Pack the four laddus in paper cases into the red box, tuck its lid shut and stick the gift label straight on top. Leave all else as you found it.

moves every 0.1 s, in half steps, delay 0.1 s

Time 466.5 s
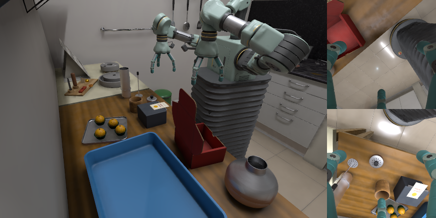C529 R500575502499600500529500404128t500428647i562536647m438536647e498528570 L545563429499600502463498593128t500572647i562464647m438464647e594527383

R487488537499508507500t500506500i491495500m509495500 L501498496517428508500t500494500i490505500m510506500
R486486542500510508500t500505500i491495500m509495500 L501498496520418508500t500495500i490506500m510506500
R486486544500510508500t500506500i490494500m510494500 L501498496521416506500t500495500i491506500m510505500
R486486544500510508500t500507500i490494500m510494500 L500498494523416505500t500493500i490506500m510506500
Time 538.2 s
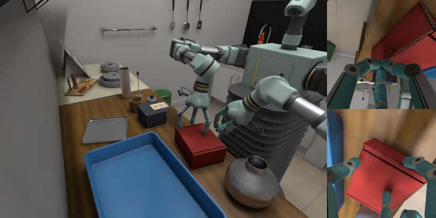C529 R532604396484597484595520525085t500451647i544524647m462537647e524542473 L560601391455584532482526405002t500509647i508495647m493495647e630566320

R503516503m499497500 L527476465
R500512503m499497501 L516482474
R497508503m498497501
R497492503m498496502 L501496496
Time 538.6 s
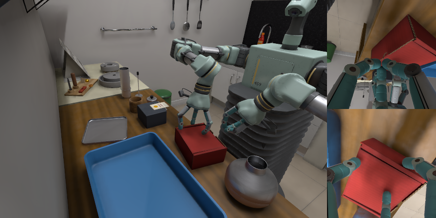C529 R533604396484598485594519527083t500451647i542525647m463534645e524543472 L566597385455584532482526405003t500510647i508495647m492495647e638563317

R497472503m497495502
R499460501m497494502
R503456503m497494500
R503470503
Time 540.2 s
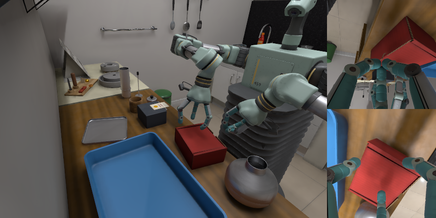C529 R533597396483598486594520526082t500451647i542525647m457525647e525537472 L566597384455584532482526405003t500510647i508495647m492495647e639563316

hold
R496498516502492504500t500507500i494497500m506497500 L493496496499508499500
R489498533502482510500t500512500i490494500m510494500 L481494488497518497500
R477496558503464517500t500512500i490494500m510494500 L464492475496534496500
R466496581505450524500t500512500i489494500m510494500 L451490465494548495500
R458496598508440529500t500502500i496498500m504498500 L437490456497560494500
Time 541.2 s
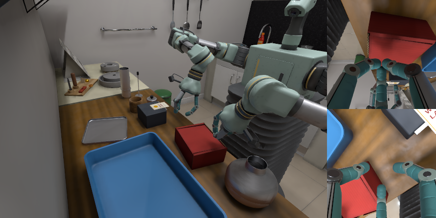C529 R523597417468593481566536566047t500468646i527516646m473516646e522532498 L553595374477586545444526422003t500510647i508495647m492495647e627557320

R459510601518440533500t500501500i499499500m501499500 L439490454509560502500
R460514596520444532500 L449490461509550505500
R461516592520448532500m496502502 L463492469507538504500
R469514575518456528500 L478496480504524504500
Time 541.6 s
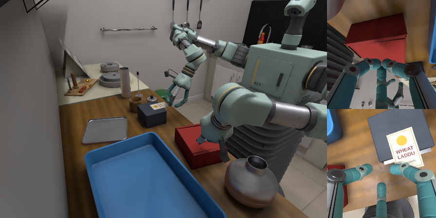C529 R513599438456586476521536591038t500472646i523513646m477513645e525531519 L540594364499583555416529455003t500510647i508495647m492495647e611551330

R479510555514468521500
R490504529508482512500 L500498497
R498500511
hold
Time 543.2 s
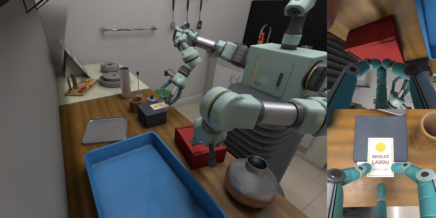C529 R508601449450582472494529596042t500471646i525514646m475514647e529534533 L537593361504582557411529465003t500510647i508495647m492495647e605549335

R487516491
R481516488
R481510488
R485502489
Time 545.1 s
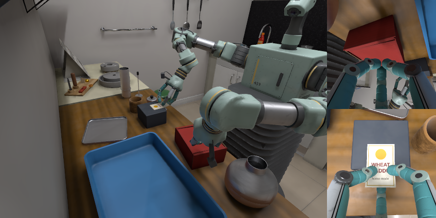C529 R504604447450582472494529596021t500484646i517510646m484509647e528535531 L537593361504582557411529465003t500510647i508495647m492495647e605549335

Rt500505500i496498500m505498500
R504494501t500505500i496498500m505497500
Rt500505500i496498500m505497500
Rt500505500i496498500m505497500
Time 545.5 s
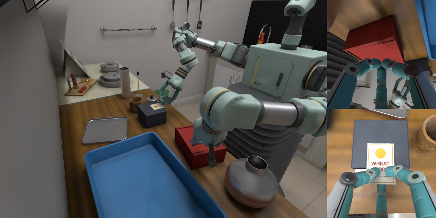C529 R504603448450582472494529596010t500490647i513508646m489507647e528535531 L537593361504582557411529465003t500510647i508495647m492495647e605549335

Rt500505500i496497500m505497499
R501496499i496497500m504497499
R499492499i496497500m501499499e500490492 L503498500
R497484497i496497500
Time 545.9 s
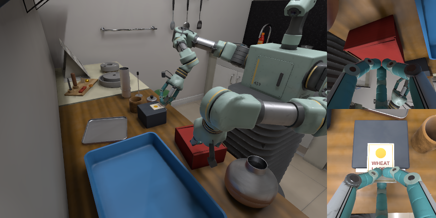C529 R504603447450582472494529596003t500493648i509505647m491506648e528535531 L537593361504582557411529465003t500510647i508495647m492495647e605549335

R494474497t500504498i498499499m505497498
R493464496t500508496i493496495m510494495
R488452492i492495494m511493494
R483446489i493496496m510495495
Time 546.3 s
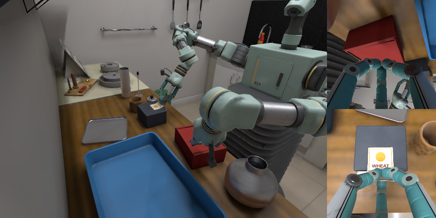C529 R503599447450582472494529596000t500494648i507504647m491505648e529532531 L537593361504582557411529465003t500510647i508495647m492495647e605549335

R478440485t500508496i492495495m510494494
R481440480500502500500t500509495i491495494m512493493
R501450460
R525468438500504500500
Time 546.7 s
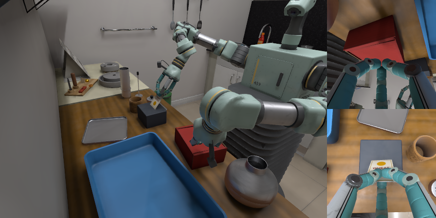C529 R499589444450582473495529596000t500494647i507504646m492505647e530527530 L537593361504582557411529465003t500510647i508495647m492495647e605549335

R551486416500506500500
R567496404501508501500e484468376
R577502399501508501500m511492493e490470363
R580504396500508500500e497474359
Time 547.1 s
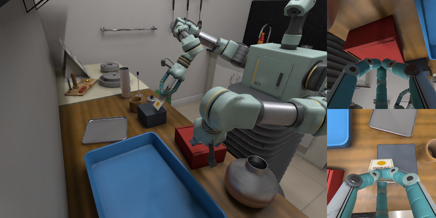C529 R506585431449582475498528596000t500495647i507504646m493505647e528521514 L537593361504582557411529465003t500510647i508495647m492495647e605549335

R578504398499510499500
R578504398499510501500
R577504397499508501500
R577506397500508500500
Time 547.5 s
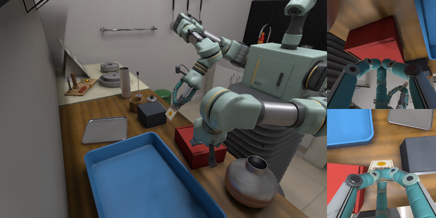C529 R520586411447582478504528596000t500495647i507504646m493505647e529516488 L537593361504582557411529465003t500510647i508495647m492495647e605549335

R575504398499508499500
R574504402500508500500
R563502420500506500500
R549502439499504501500
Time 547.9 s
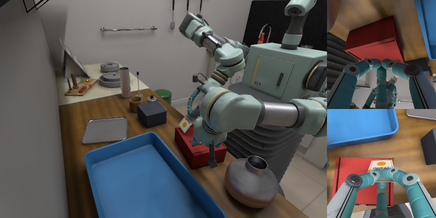C529 R532587394446582480508528596000t500495647i507504646m493505647e536516463 L537593361504582557411529465003t500510647i508495647m492495647e605549335

R527500468497502500500
hold
hold
hold
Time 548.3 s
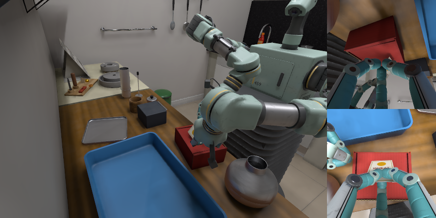C529 R540588384445582482511529595000t500495647i507504646m493505647e541517453 L537593361504582557411529465003t500510647i508495647m492495647e605549335

hold
hold
hold
hold
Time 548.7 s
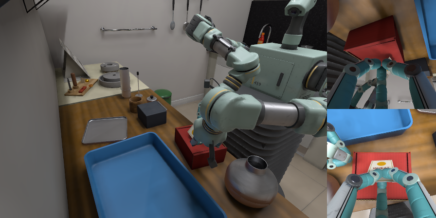C529 R540588384446582481511529595000t500495647i507504646m493505647e540517453 L537593361504582557411529465003t500510647i508495647m492495647e605549335

R499496504 L503498506
hold
hold
R502498504 L502496504
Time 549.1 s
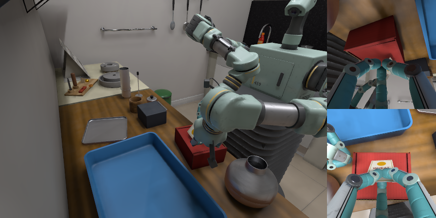C529 R540588384446582481511529595000t500495647i507504646m493505647e540517453 L537593361504582557411529465003t500510647i508495647m492495647e605549335

Rt500509495m510492494
hold
R500502503500502500500 L500498506
R500510503 L500500508
R502520504500504500500 L498504514
R504530504 L495506517
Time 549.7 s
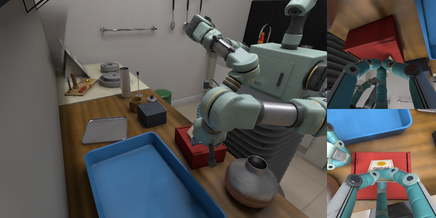C529 R540590384446582482512529595000t500495647i507504646m493505647e540517453 L537593362504582557411529465003t500510647i508495647m492495647e605549335

R513534507 L494508521
R520536508500502500500 L494506521
R524534509 L494506521
R522534509501500499500 L492506520
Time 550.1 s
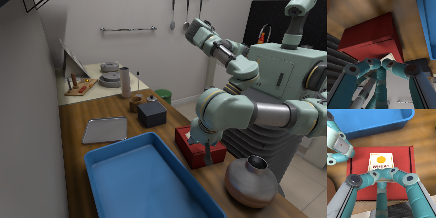C529 R542595385445582483513529595000t500495647i507504646m493505647e540521451 L536595364504582557411529465003t500510647i508495647m492495647e604550336

R514530508503500494500 L494508519
R507524504502500489500 L496506516
R503516503502500489500 L499502513
hold
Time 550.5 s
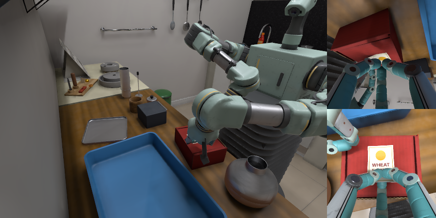C529 R545602386448584484514527595000t500495647i507504646m493505647e539525449 L534597367504582557411529465003t500510647i508495647m492495647e602551337

L502498504
hold
hold
hold
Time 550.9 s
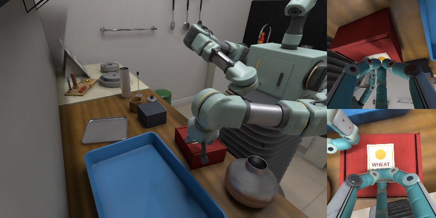C529 R545603386450585485515526595000t500495647i507504646m493505647e539526449 L534597368504582557411529465003t500510647i508495647m492495647e602551338

L498504523
L496510543
L493518567
L492522574
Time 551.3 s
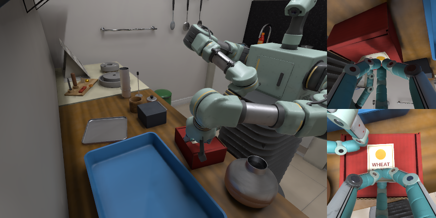C529 R545603386450585485515526595000t500495647i507504646m493505647e539526449 L533599372504582557411529465003t500510647i508495647m492495647e601552338

L495526561
L501528537
L505522515
L505518507
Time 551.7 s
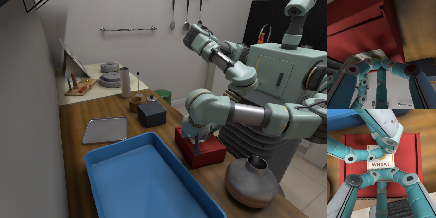C529 R545603386450585484515526595000t500495647i507504646m493505647e539526449 L532603381504582557411529465003t500510647i508495647m492495647e600557340

hold
Ri491494494m511492493 Li501501500
Rt500510495i489493494m512491492 Lt500503502
Rt500509496i491494495m510492494 Lt500504502
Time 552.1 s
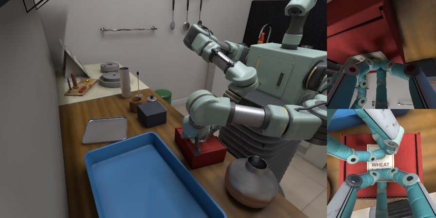C529 R545603386450585485515526595000t500495647i506505646m492505648e538526449 L532604382503582557411528465001t500507645i507494646m492495647e600558340

Rt500510495i490493494m512491492 Li502502500
R500496503500500497500t500506496i493496496m508494495 Lt500505503
R499496501501500493500t500502499i498498499m503498499
R494498500504500487500t500499500i501500500m499500500 Lt500506504i503502501
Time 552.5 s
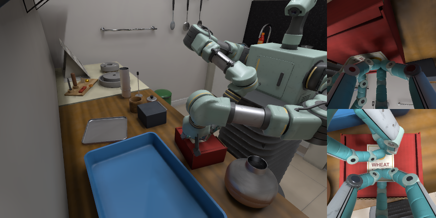C529 R545603386451586485515526595000t500495647i506504646m492505648e538526450 L532604382503582557411528465001t500507645i507494646m492495647e600558340

R490498499506500484500t500498500i502501500m498501500
R490498499506500481500t500497499i503502499m497502499 Lt500507504
R493500499506500481500t500496499i503502499m496502499 L504512504t500508503
R499500501505500483500t500489500i508504500m491505499 Li502502500
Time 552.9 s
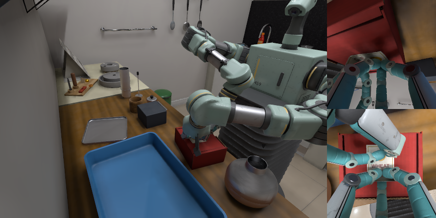C529 R543603385460591488518520596005t500492647i509506646m490507647e536528452 L532604382503582557411528465001t500507646i508495646m492495647e600558340

R503500503504500487500i506503501m491504499
R504500504502500489500m492503499 Lt500508504i503502501
R509498505t500498500 Lt500509504
R513496507
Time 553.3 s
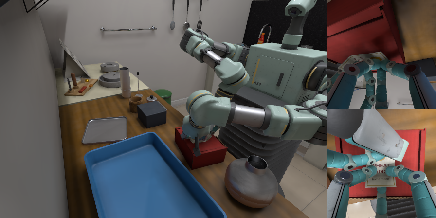C529 R543604385468594490519516597020t500482647i515509646m484510646e535530453 L532604382503582557411528465001t500507645i508495646m492495647e600558340

R516494506 Lt500510504
R516494506 Lt500510505
R517494505m496502501 Lt500511505
R517492505
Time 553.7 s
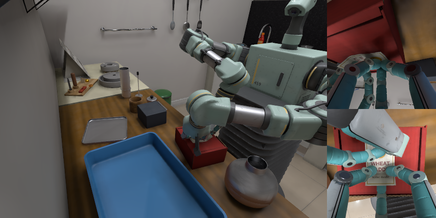C529 R545604386469595490519516597020t500482647i515509647m484509646e535530453 L532604382504582557411529465001t500507645i508495646m492495647e600558340

R519492506 Lt500512505i504502501
R519492506m496501502
R514494508m501499501
R513496507m504498500 Lt500513506
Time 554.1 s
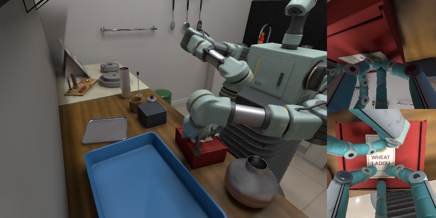C529 R548603387469595490519516597023t500482647i515509647m480511647e535529453 L532604382503582557411528465002t500508646i508496646m491495647e600558340

R520494508
R524494509 Li504501502
R526494510
R522494509 Lt500514506
